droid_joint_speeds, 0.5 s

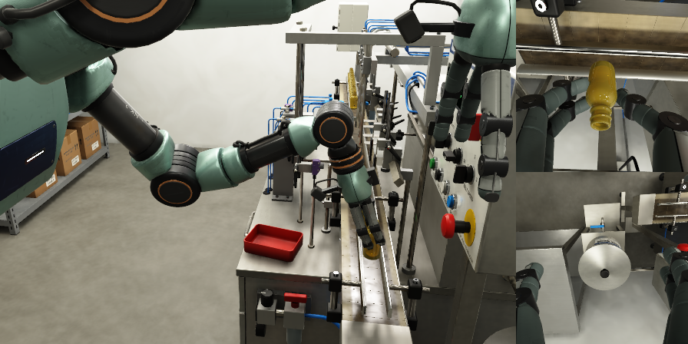R joints 105 -23 5 6 -109 -66, 635 9 593, 0 0 -100, 0 100 0, 126, tips 0 -75 146, 12 74 147, -12 74 147. L joints 22 23 95 23 -95 -88, 595 361 287, 38 0 -93, 1 100 0, 25, tips 0 22 146, 12 -22 147, -12 -19 146. Torso joints 830. Camera 498 -450 759, -14 91 -40, 99 15 0

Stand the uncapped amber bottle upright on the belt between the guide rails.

[0.00, 0.00, -0.01, 0.00, 0.00, 0.00, 0.00, 0.000, 0.000, 0.000, 0.000, 0.000, 0.000, 0.000, 0.000, 0.000, 0.01, -0.06, 0.00, -0.06, -0.02, -0.01, 0.92, 0.000, 0.000, 0.000, 0.000, 0.000, 0.000, 0.000, 0.000, 0.000, 0.000]
